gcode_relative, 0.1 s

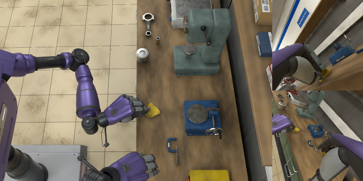R 763 -169 242, 0 0 -100, 82 58 0, 168, tips 26 -19 216, 37 183 218, 7 183 219, -22 184 213, -49 181 180. L 836 242 38, 75 34 -57, -52 -24 -82, 0, tips 26 -67 219, 29 -92 220, 11 -79 110, -18 -75 98, -39 -74 89. Camera 849 -521 1728, -4 47 -88, 100 1 -4

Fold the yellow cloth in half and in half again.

T2 G91 G1 X0.3 Y-0.2 Z1.5 A0.9 B0.3 C-0.5 S0.0
